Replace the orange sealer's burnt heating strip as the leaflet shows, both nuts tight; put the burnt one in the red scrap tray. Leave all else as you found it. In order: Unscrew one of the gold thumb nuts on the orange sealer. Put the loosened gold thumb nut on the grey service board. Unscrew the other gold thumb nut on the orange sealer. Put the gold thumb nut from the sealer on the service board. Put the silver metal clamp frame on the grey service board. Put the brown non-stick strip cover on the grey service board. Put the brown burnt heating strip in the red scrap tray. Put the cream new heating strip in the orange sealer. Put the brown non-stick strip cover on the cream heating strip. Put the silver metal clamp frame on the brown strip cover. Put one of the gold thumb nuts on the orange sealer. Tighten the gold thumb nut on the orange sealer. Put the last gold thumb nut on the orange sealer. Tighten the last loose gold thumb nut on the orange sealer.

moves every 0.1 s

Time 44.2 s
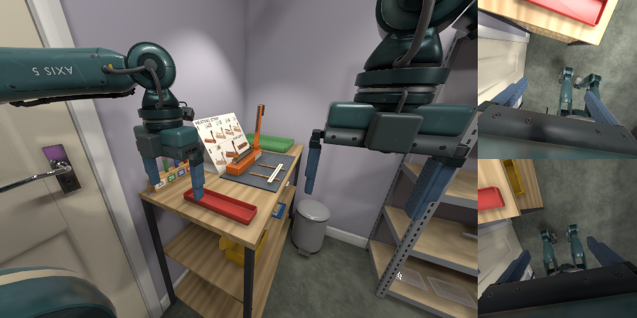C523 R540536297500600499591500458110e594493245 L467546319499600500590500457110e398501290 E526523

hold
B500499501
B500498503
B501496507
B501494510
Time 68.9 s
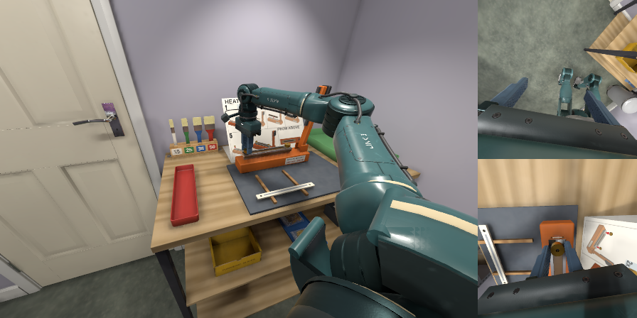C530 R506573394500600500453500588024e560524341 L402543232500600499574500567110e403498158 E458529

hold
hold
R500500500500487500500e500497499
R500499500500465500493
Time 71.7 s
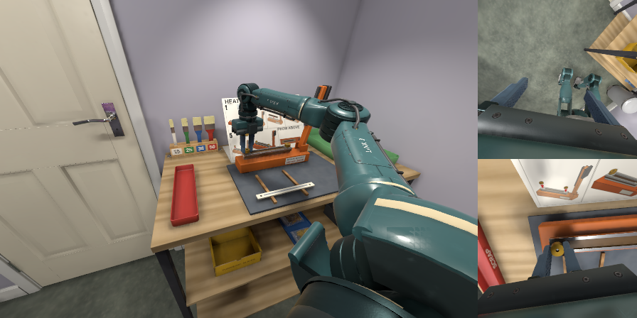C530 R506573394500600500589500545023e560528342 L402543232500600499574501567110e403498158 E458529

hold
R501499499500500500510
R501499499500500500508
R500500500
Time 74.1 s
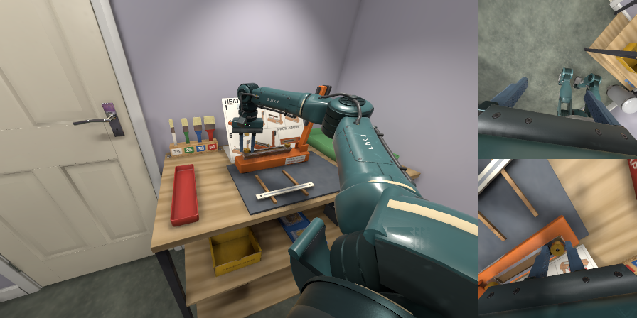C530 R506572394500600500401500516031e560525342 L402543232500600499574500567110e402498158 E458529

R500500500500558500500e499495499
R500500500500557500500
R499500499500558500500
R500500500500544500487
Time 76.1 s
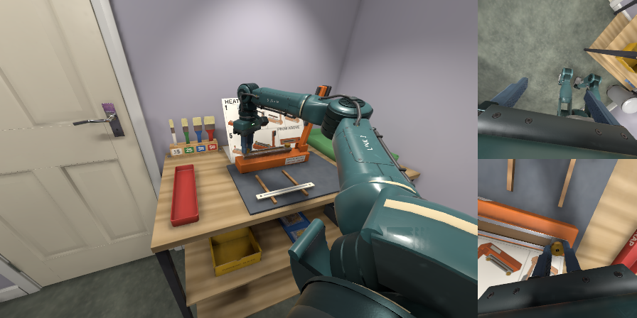C530 R506572394500600500443500418023e560526342 L402544232500600499574500567110e402498158 E458529

R500500500500442500500
R500500500500443500500
R500500500500444500500e500500500
R500500500500443500500
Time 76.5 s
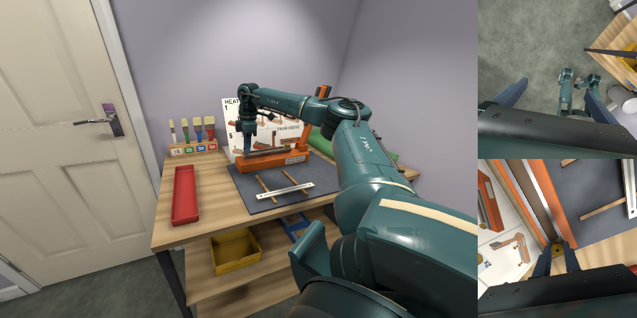C530 R506572394500600500523500403023e561527342 L402544232500600499574500567110e402498158 E458529

R500500500500442500500
R500500500500442500500
R500500500500442500500
R500500500500442500500e500498499
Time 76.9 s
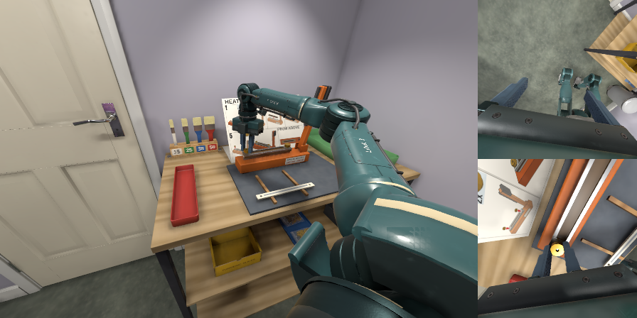C530 R506572394500600500589500455023e560528342 L402544232500600499574500567110e402498158 E458529

R500500499500443500500
R500500499500444500500
R500500499500442500500
R500500499500455500500
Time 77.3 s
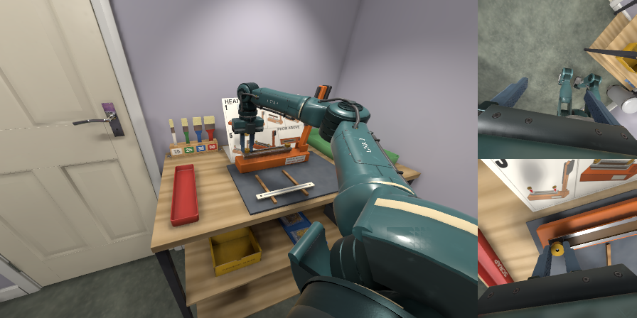C530 R506572394500600500593500536023e560528342 L402543232500600499574500567110e403498158 E458529

R500500500500478500500
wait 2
R501500499500500500500
hold
R500500499500500500510
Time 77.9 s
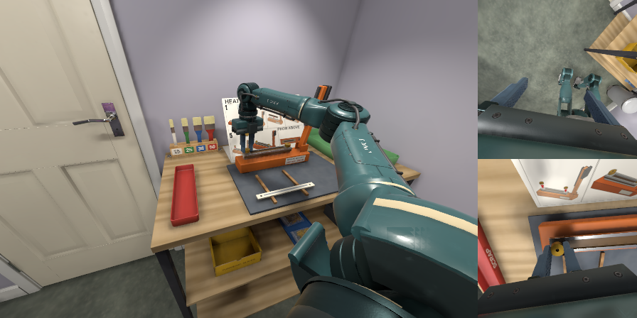C530 R506572394500600500589500545023e560528342 L402543232500600499574500567110e403498158 E458529

R500500500500500500508
R500500500
hold
R500500500500513500500
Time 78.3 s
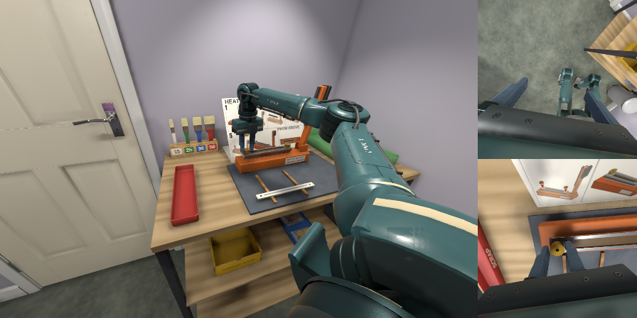C530 R506572394500600500590500543031e560528343 L402543232500600499574500567110e403498158 E458529

R500500500500536500500
R500500500500551500500e500496499
R500500500500555500500
R500499500500558500500
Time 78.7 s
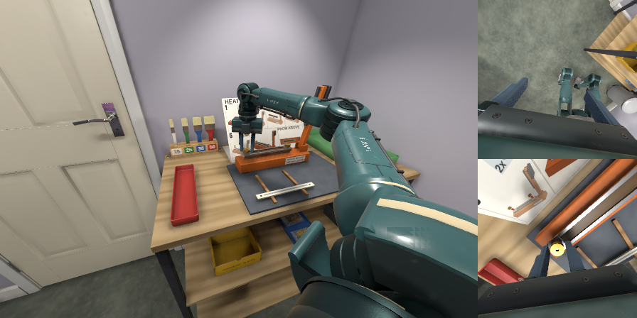C530 R506572394500600500596500471031e560527342 L402543232500600499574500567110e403498158 E458529

R500500500500558500500
R500500500500557500500
R500500500500557500500e500496499
R500500500500558500500
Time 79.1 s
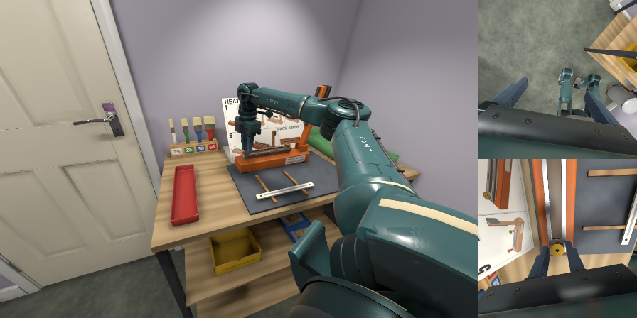C530 R506572394500600500541500409031e560527342 L402543232500600499574500567110e403498158 E458529

R500500500500557500500
R500500500500558500500
R500500500500558500500
R500500500500556500500e501496498
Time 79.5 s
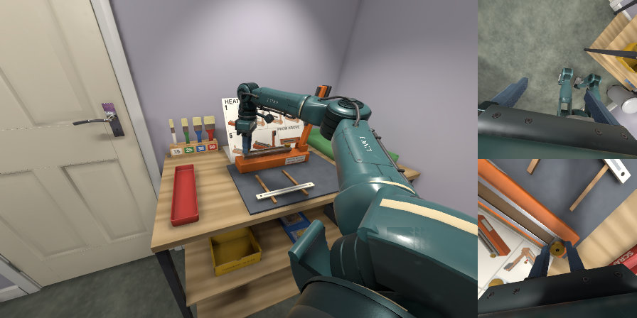C530 R506572394500600500457500410031e560526342 L402543232500600499574500567110e403498158 E458529

R500500500500557500500
R500500500500557500500
R500501500500557500500
R500500500500557500500
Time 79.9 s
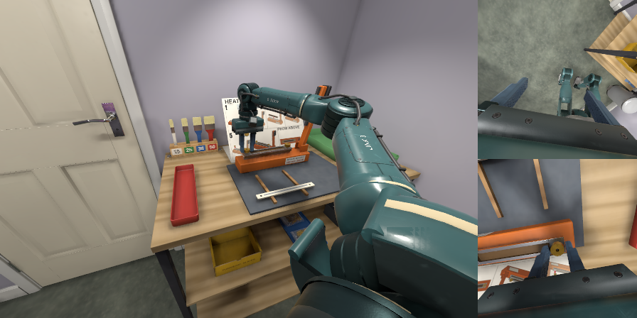C530 R506572394500600500404500473031e560525342 L402543232500600499574500567110e402498158 E458529

R500500500500558500500e500495499
R500500500500557500500
R499500499500557500500
R500500500500557500500
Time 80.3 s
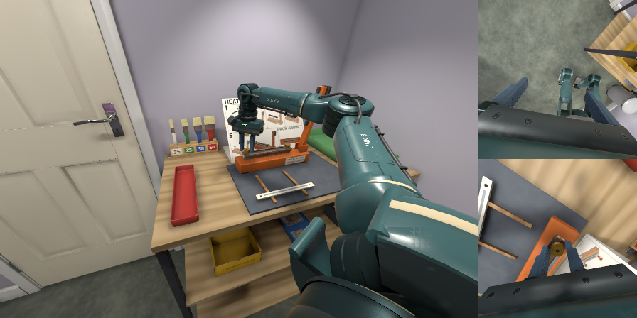C530 R506573394500600500416500555031e560524342 L402544232500600499574500567110e402498158 E458529

R500500500500557500500
R500500500499545500487e498496499
R500500500499522500500
R500499500500506500500
